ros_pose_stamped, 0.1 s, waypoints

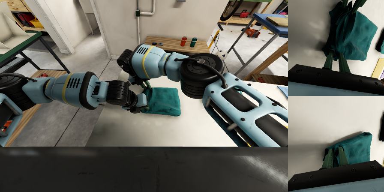R 564 -20 855, -4 -48 -88, -6 -88 48, 18. L 422 -5 857, 18 -47 -86, -5 -88 47, 18. Base. Head 0 55. Camera 185 1 1304, 57 0 -82, 0 -100 0
right_pose: {position: {x: 0.5637, y: -0.0201, z: 0.8554}, orientation: {x: 0.969, y: -0.036, z: -0.011, w: 0.246}}
right_gripper: {position: 0.0184}
left_pose: {position: {x: 0.4225, y: -0.0046, z: 0.8568}, orientation: {x: 0.966, y: -0.003, z: 0.096, w: 0.241}}
left_gripper: {position: 0.0184}
base: {forward: 0.0000, left: 0.0000, turn_left: 0.000}
head: {pan: 0.001, tilt: 0.959}

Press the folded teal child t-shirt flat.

right_pose: {position: {x: 0.5637, y: -0.0161, z: 0.8574}, orientation: {x: 0.972, y: -0.037, z: -0.009, w: 0.231}}
left_pose: {position: {x: 0.4225, y: -0.0006, z: 0.8588}, orientation: {x: 0.969, y: -0.005, z: 0.096, w: 0.230}}
base: {forward: 0.0000, left: 0.0002, turn_left: 0.000}
head: {pan: 0.000, tilt: 0.949}
